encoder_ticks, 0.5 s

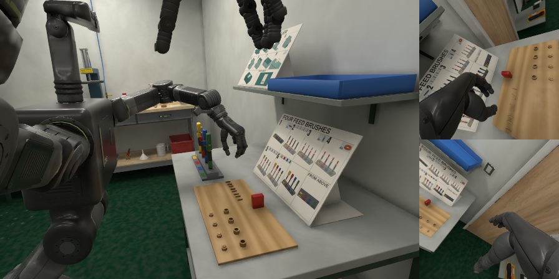R joints 153 72 -84 93 -82 116 -156, 324 -424 498, 0 0 -100, 100 -1 0, 96, tips 15 -12 123, 21 106 124, 4 106 125, -13 107 122, -28 104 102. L joints 109 42 -103 106 88 -48 19, 498 84 165, 0 0 -100, -67 74 0, 26, tips 15 -26 124, 23 -67 126, 6 -67 126, -10 -40 66, -21 -39 60. Torso joints 251. Base. Camera 255 -701 462, 19 94 -28, 97 -22 -7
3785,2865,1091,3110,1119,3363,273,96,15,-12,123,21,106,124,4,106,125,-13,107,122,-28,104,102,3291,2529,871,3256,3051,1499,2269,26,15,-26,124,23,-67,126,6,-67,126,-10,-40,66,-21,-39,60,251,0,0,2048

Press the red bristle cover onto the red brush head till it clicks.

3783,2867,1090,3113,1120,3361,274,96,15,-12,123,21,106,124,4,106,125,-13,107,122,-28,104,102,3176,2377,928,3057,3225,1508,1872,26,14,-26,124,23,-67,126,6,-67,126,-10,-40,66,-21,-39,60,253,0,0,2048
